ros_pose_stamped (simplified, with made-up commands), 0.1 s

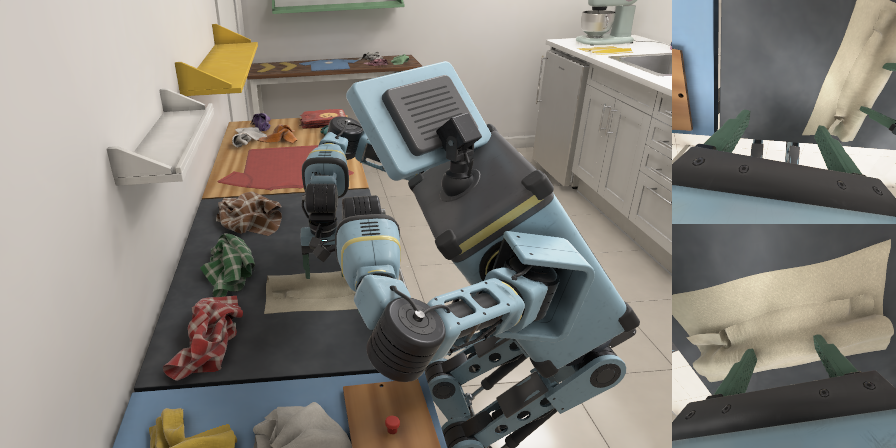R 456 -88 850, 0 -2 -100, 100 -2 1, 80. L 386 110 921, 1 -17 -98, 0 -98 17, 91. Base. Camera 476 1083 1600, -4 -88 -46, -100 7 -4
right_pose: {position: {x: 0.4557, y: -0.0883, z: 0.8500}, orientation: {x: 0.714, y: 0.700, z: -0.004, w: 0.008}}
right_gripper: {position: 0.0799}
left_pose: {position: {x: 0.3856, y: 0.1097, z: 0.9215}, orientation: {x: 0.996, y: 0.001, z: 0.003, w: 0.087}}
left_gripper: {position: 0.0909}
base: {forward: 0.0000, left: 0.0000, turn_left: 0.000}

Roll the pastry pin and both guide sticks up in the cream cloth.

right_pose: {position: {x: 0.4564, y: -0.0943, z: 0.8480}, orientation: {x: 0.714, y: 0.700, z: -0.003, w: 0.010}}
left_pose: {position: {x: 0.3859, y: 0.1097, z: 0.9215}, orientation: {x: 0.996, y: 0.001, z: 0.003, w: 0.087}}
